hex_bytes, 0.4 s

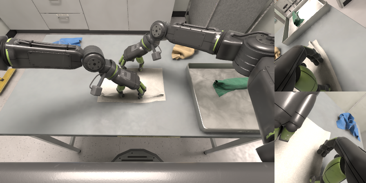R -24 485 429, -3 100 1, -100 -3 2, 55, tips 15 12 124, 24 82 125, 7 82 126, -10 40 66, -22 39 60. L -25 487 284, 3 100 0, -100 3 1, 55, tips 15 -12 124, 24 -82 126, 6 -82 125, -10 -40 66, -21 -39 60. Base. Head 0 58. Camera 1328, 0 85 53, 100 0 0

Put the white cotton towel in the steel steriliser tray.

8037F68438008008006D58008008008008008007F38087F18008008008008008008038028488008008006B5800800800800800800800800800800800800800800800800800800800800
